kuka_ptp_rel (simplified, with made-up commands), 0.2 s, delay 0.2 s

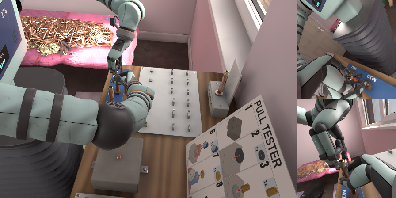R joints 78 18 -102 74 -4 34 124, 338 163 70, -76 46 -46, 52 86 0, 1, tips 12 29 104, 13 50 105, 5 36 62. L joints 49 62 -50 116 -101 88 89, 346 159 120, 0 0 -100, 51 86 0, 11, tips 12 -23 104, 13 -56 105, 6 -37 62. Torso joints 263. Base. Camera 387 -512 668, 9 68 -72, 100 -8 4

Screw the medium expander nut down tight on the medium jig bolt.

R: PTP_REL {A1 -0.02, A2 -0.04, A3 -0.01, A4 -0.17, A5 -0.03, A6 0.18, A7 -0.04}
R: GRIP(1.0)
L: PTP_REL {A1 -3.97, A2 0.96, A3 2.68, A4 4.17, A5 -7.64, A6 -4.34, A7 16.69}
L: GRIP(11.2)
